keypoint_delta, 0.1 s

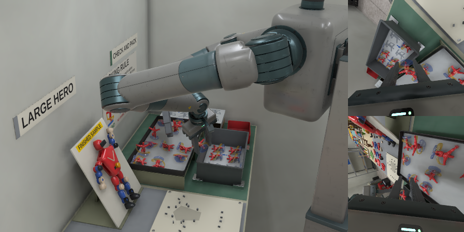R -4 744 1471, 17 69 -71, 16 69 71, 27. L 130 767 1400, 16 90 40, -79 36 -50, 48. Base. Camera 907, 1 41 91, 100 -2 0

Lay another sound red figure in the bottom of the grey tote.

R462474460486569564480541584 L565504517504508438464528474 B500500500
